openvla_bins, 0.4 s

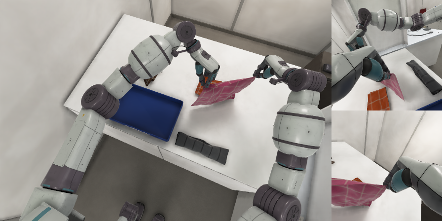R 430 -171 878, -20 20 96, 7 -97 21, 0, tips 11 56 151, 27 58 153, 9 56 78. L 185 -127 874, 8 65 76, -90 -28 33, 0, tips 19 -50 154, 25 -67 156, 9 -56 78. Base. Camera 1847, -4 -36 -93

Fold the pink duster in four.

133 158 130 124 135 126 0 128 128 128 128 128 128 128 128 128 133 158 130 128 128 128 0 128 128 128 128 128 128 128 128 128 128 128 128
